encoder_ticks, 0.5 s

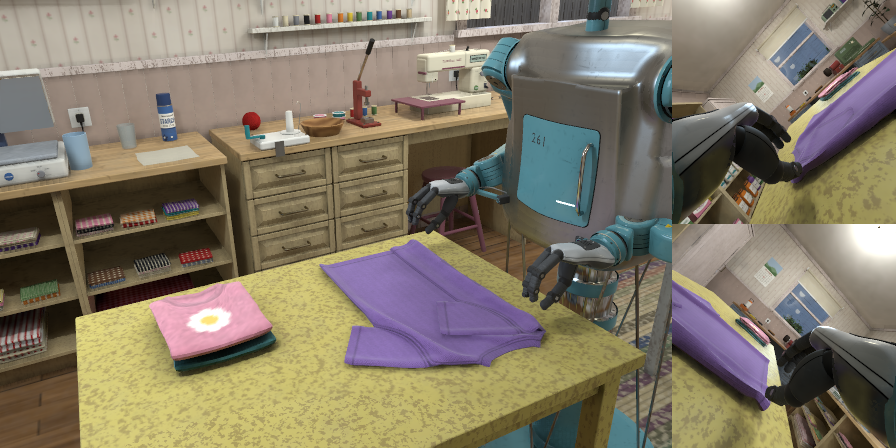R joints -42 25 -18 141 -65 -30 70, 315 -197 68, 63 3 -78, 78 4 63, 35, tips 15 22 125, 21 72 126, 4 72 125. L joints -7 45 -68 137 -75 -77 87, 300 162 56, 64 3 -77, -77 -3 -64, 34, tips 15 -22 124, 21 -72 125, 4 -71 125. Torso joints 298. Base. Camera 921 783 547, -34 -86 -38, -92 39 -5
1567,2332,1845,3654,1311,1712,2848,35,15,22,125,21,72,126,4,72,125,1969,2565,1277,3603,1198,1170,3043,34,15,-22,124,21,-72,125,4,-71,125,298,0,0,2048

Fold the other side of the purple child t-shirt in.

1623,2355,1833,3650,1391,1674,2801,19,15,30,124,21,65,125,4,67,125,1995,2567,1304,3612,1248,1183,3024,22,16,-32,123,21,-64,124,4,-67,125,298,0,0,2048
